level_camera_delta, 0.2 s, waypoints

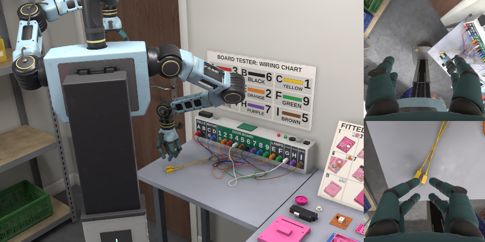R -99 854 1571, 0 100 0, 74 0 -67, 17, tips 18 -16 131, 19 17 131, -19 16 131, -19 -17 131. L -306 406 1702, 0 100 0, 99 0 11, 112, tips 19 66 131, 19 -66 131, -19 -66 131, -19 66 131. Base. Camera 936, -2 40 91, 100 5 0

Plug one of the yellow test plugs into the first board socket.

R502506497500523500501t500500500i500500500m500500500r500500501 L500500500
